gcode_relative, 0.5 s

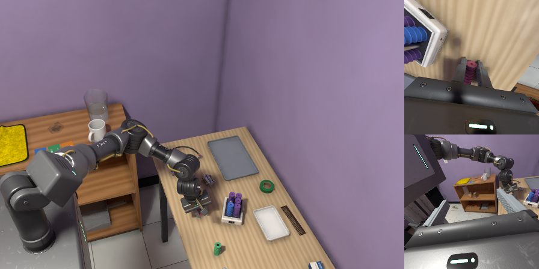R 428 -111 1139, -34 94 -8, 94 34 -2, 110. L 574 323 825, 30 0 -95, -95 5 -30, 24. Camera 202 -546 2156, 27 68 -68, 94 -33 5

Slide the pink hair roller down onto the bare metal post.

T2 G91 G1 X12.5 Y-4.3 Z59.3 A-16.3 B-4.1 C7.3 S0.1
